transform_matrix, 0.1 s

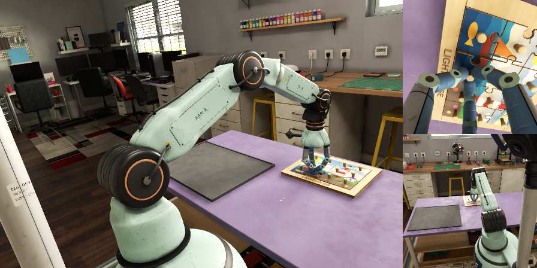R -120 -654 863, 1 0 -100, -34 -94 -1, 7, tips 0 -11 146, 10 6 146, -11 6 146. Base. Camera -530 262 1379, 69 -64 -34, -71 -69 -13
matrix: 0.939 -0.344 0.011 -0.120 -0.344 -0.939 0.002 -0.654 0.010 -0.006 -1.000 0.863; gripper: 0.007; thumb: 0.000 -0.011 0.146; index: 0.010 0.006 0.146; middle: -0.011 0.006 0.146
base: 0.000 0.000 0.000

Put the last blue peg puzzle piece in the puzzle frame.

matrix: 0.939 -0.343 0.011 -0.120 -0.343 -0.939 0.002 -0.654 0.010 -0.006 -1.000 0.859; gripper: 0.000; thumb: 0.000 -0.006 0.143; index: 0.004 0.002 0.143; middle: -0.004 0.002 0.142
